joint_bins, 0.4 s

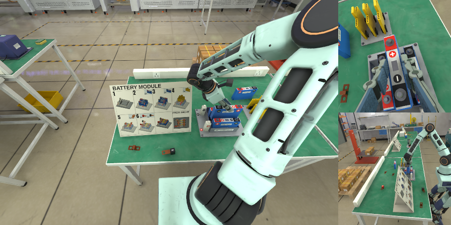R joints 45 35 55 123 102 -78 147, 427 -194 981, 0 -71 -70, -100 0 -1, 26. Torso joints 357. Base. Camera -4 132 1487, 62 -3 -78, -4 -100 0

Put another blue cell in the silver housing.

123 134 123 127 125 126 133 31 128 128 128 128
